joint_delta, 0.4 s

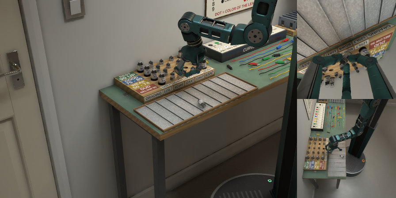R joints 28 0 99 -12 -113 -7, 358 -196 91, 32 -32 -89, 86 -29 42, 19, tips 0 -21 151, 12 7 149, -16 9 152. Torso joints 824. Base. Camera 588 1357 859, -4 -87 -49, -100 8 -4

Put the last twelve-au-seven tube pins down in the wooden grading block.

R512608318209505237485t500505498i499500500m505496498 B500500500
